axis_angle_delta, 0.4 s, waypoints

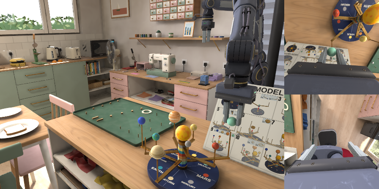R 353 -131 1247, 0 0 -100, 0 -100 0, 110. L 89 626 1026, 0 0 -100, 97 -23 0, 29. Base. Camera 37 1325 1317, 47 -84 -29, -88 -48 -3

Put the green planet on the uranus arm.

right position: 0.0 0.0 0.0; rotation: 0.77 -0.64 -0.02 0.1
left position: 0.1 0.0 -0.8; gripper: 2.3
base: 0.0 0.0 0.0
